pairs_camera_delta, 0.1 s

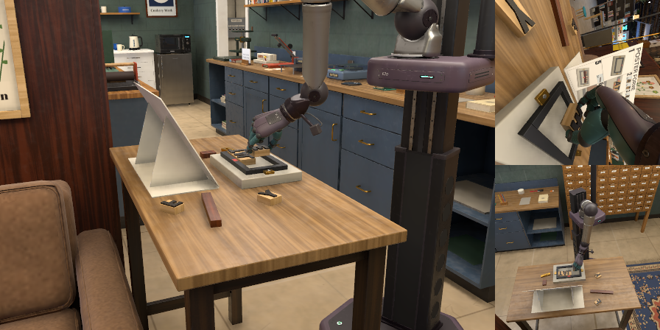R 36 -48 1413, -24 61 76, -91 13 -40, 31, tips 15 14 125, 15 77 125, 6 44 73, -10 41 64, -21 39 58. Base. Camera 450, -1 -96 -29

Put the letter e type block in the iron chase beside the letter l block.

position x=-5 y=+3 z=+14 rotation rx=+0.4 ry=+2.3 rz=+0.7 grip=-16 thumb thumb_x=+1 thumb_y=+12 thumb_z=-2 index index_x=+1 index_y=-12 index_z=-2 middle middle_x=+0 middle_y=+0 middle_z=-2 ring ring_x=+0 ring_y=+0 ring_z=-3 little little_x=+0 little_y=+0 little_z=-3
